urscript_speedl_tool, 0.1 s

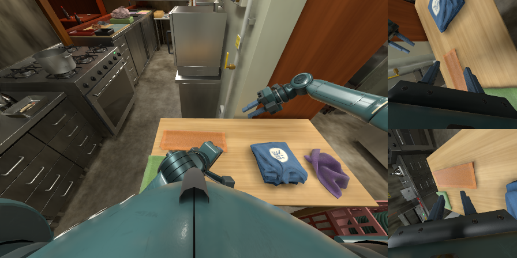R 246 393 445, -68 73 10, 73 68 -5, 38. L 67 396 217, 45 72 53, -56 69 -46, 58. Base. Head 0 49. Camera 1429, 0 75 66, 100 0 0

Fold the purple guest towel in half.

speedl(in_tool([0.000, 0.000, 0.000, 0.00, 0.00, 0.00]), a=5) # right
rq_move(167) # right
speedl(in_tool([0.000, 0.000, 0.000, 0.04, 0.02, -0.05]), a=5) # left
rq_move(121) # left
set_base([0.000, 0.000, 0.00])
set_head([0.00, 0.00])
